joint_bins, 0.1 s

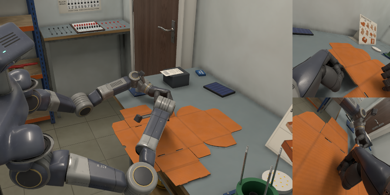R joints 17 76 -65 68 83 -66 -40, 592 32 16, 23 6 -97, 16 98 10, 0, tips 21 44 80, 18 46 123, 6 43 74, -10 40 66, -22 39 60. L joints 25 65 -26 36 90 -71 -10, 696 164 31, -10 -85 -52, -97 20 -14, 0, tips 21 -44 80, 17 -47 124, 6 -43 74, -10 -40 66, -22 -38 60. Torso joints 372. Base. Camera 117 -898 727, 36 81 -47, 91 -40 0

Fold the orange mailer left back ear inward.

128 128 128 128 128 128 128 0 128 128 128 128 128 128 128 128 128 128 128 128 128 128 128 130 127 125 140 123 129 134 0 128 128 128 128 128 128 128 128 128 128 128 128 128 128 128 128 128 128 128
